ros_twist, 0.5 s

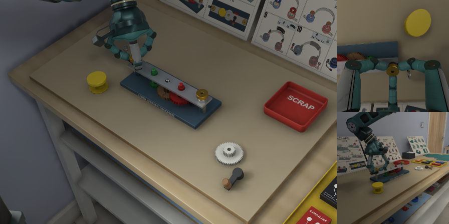R 490 -166 74, 0 -1 -100, 93 37 0, 26, tips 0 -22 136, 18 11 136, -18 10 135. Base. Camera -441 -454 894, 67 16 -72, 13 -99 -9

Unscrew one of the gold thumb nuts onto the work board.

twist: {linear: {x: 0.003, y: 0.000, z: 0.001}, angular: {x: 0.01, y: 0.00, z: 1.71}}
gripper: {position: 0.006}
thumb: {thumb_x: 0.000, thumb_y: 0.008, thumb_z: -0.005}
index: {index_x: -0.010, index_y: -0.006, index_z: -0.007}
middle: {middle_x: 0.010, middle_y: -0.006, middle_z: -0.007}
cmd_vel: {linear: {x: 0.000, y: 0.000}, angular: {z: 0.000}}
